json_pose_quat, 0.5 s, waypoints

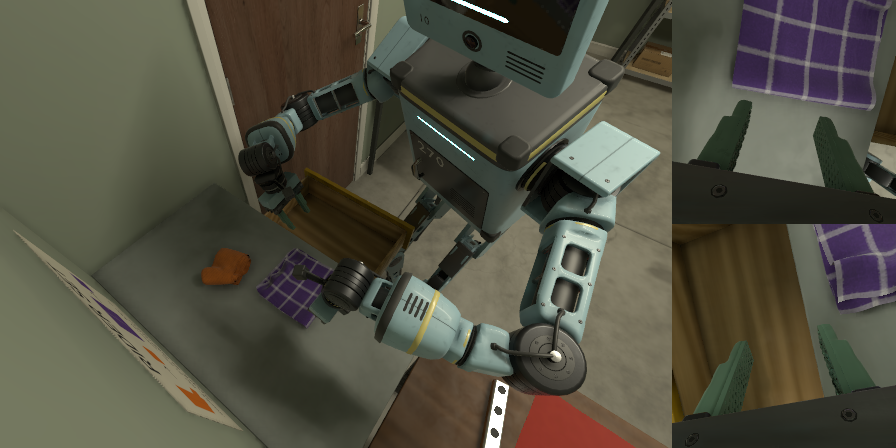R 442 -181 884, -26 34 -90, 93 33 -14, 56. L 519 78 899, 5 -32 -95, -94 -33 7, 53. Base. Camera 676 335 1617, -34 -48 -81, -83 56 2
{"right": {"position": [0.442, -0.181, 0.884], "rotation": [0.211, -0.577, -0.787, -0.065], "gripper": 0.056}, "left": {"position": [0.519, 0.078, 0.899], "rotation": [0.121, 0.809, -0.564, 0.113], "gripper": 0.053}, "base": [0.000, 0.000, 0.000]}

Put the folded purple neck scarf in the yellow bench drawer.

{"right": {"position": [0.615, -0.077, 0.876], "rotation": [0.185, -0.575, -0.793, -0.076]}, "left": {"position": [0.568, 0.059, 0.877], "rotation": [0.143, 0.805, -0.561, 0.126], "gripper": 0.056}}
